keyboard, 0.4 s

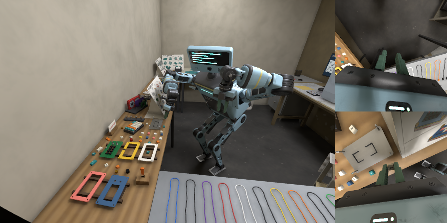R -18 594 1057, -24 97 10, 38 0 93, 18. L 308 394 777, 1 100 1, 76 0 -65, 26. Base. Camera 645, 0 46 89, 100 1 0

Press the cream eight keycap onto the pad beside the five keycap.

R> a9 r79 w25 q4 x18
